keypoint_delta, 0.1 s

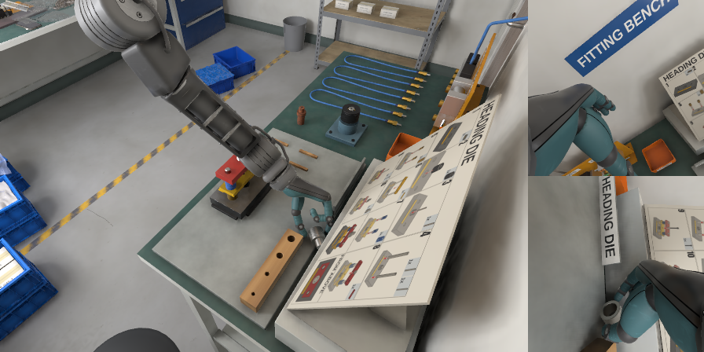R 103 621 396, 13 79 -60, 99 -3 17, 26, tips 15 18 125, 15 75 126, 6 44 74, -10 40 66. L 320 161 683, 0 100 0, -83 0 56, 96, tips 15 12 123, 21 -106 124, 4 -106 125, -13 -107 122. Camera 658, -2 74 67, 100 3 0

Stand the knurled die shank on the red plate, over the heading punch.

R499500500508500502492500499t500506500i500494500m499500500r500500500 L500500500
